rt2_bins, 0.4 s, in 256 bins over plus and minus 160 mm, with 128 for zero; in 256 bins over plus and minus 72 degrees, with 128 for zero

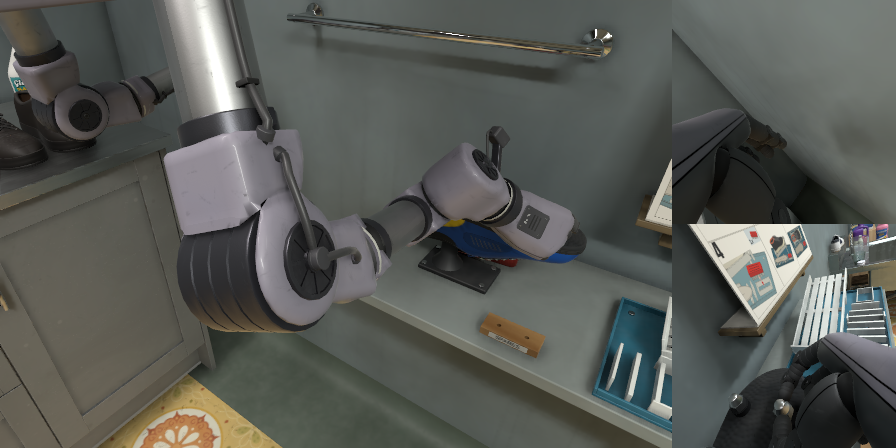R 424 -471 942, 76 18 -63, 11 -98 -14, 5, tips 15 32 109, 22 58 110, 5 45 63, -12 43 56, -28 40 51. L 475 382 953, 10 3 -99, -43 -90 -7, 96, tips 15 12 123, 26 -105 124, 5 -106 125, -16 -106 122, -40 -102 103. Base. Camera -222 -573 1320, 66 51 -54, 61 -80 -1

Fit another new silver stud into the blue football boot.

0 128 128 126 128 128 128 255 128 128 128 128 128 128 128 128 128 128 128 128 128 128 128 128 128 128 128 128 128 0 128 128 128 128 128 128 128 128 128 128 128 128 128 128 128 128 128 128
